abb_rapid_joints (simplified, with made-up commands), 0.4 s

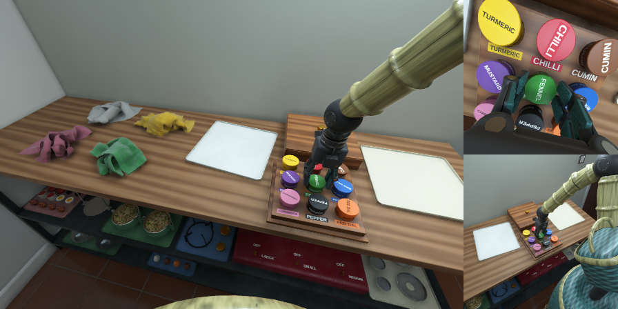R joints 155 15 4 126 -30 -32 35, 584 -265 890, 1 0 -100, -21 -98 0, 56. Torso joints 525. Base. Head 1 41. Camera 133 2 1382, 75 2 -66, 2 -100 0
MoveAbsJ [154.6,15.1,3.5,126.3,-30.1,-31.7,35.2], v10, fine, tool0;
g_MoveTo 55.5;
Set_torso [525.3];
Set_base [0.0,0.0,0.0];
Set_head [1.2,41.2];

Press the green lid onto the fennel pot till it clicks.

MoveAbsJ [153.7,15.0,3.3,126.4,-30.3,-30.7,35.3], v20, fine, tool0;
g_MoveTo 45.9;
Set_torso [524.4];
